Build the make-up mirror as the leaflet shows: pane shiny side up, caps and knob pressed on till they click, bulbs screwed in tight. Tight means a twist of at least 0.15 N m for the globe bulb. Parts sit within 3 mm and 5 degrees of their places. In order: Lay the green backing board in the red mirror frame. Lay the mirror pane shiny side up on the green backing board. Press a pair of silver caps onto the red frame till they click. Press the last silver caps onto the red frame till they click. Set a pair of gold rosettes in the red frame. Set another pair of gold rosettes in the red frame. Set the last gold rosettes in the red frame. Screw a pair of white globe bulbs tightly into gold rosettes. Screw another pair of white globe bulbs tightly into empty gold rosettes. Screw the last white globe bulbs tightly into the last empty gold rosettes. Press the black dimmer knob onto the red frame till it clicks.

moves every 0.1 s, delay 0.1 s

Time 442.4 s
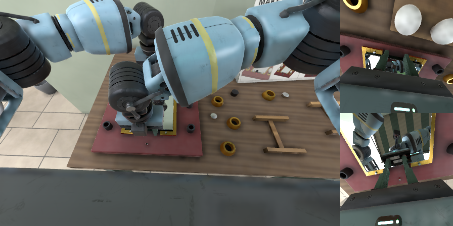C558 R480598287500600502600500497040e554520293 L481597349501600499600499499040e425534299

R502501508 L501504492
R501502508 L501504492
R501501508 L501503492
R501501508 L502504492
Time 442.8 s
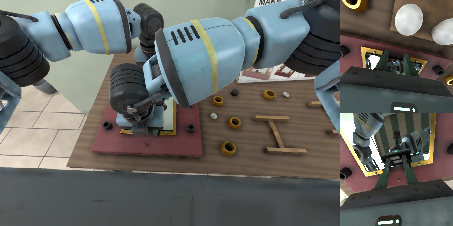C558 R480599287500600503600500498040e554520294 L481598349501600499600499500040e425533299

R501501507 L502504491
R501501507502501500500 L502504491
R501501508501501500500 L501504492495501500500
L501504492
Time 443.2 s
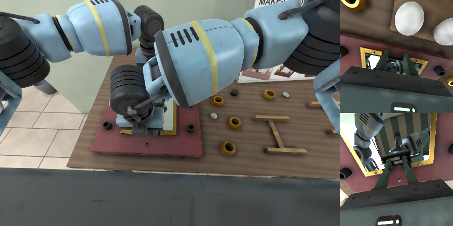C558 R480599287500600503600500497040e554521294 L481599349500600499600500499040e425534299

L501504493
R501502506502500500500 L501504494
R500502504 L501504496
R500502502 L500504497
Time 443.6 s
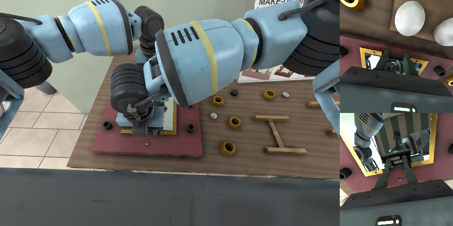C558 R480599287500600502600500497040e554521294 L481599349500600497600499499040e426534300

R500501501 L500504498
R500501500 L500503499
R500501499 L500503500
R500500498 L500501501499500500500
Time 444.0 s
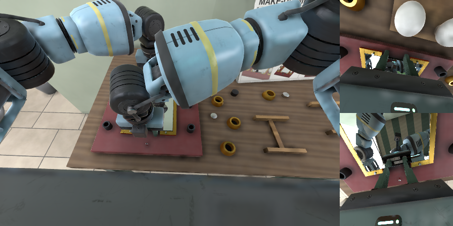C558 R480599287500600503600500497040e554520294 L481599349500600495600500499040e426535299

L500500502
R500499499
hold
hold
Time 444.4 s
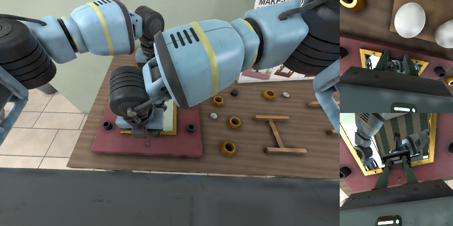C558 R480598286500600504600500497040e554520293 L481599349500600494600500499040e427535300

hold
hold
R500493500 L500493500
R503485501500500500503 L500485500
R520477507 L500477500
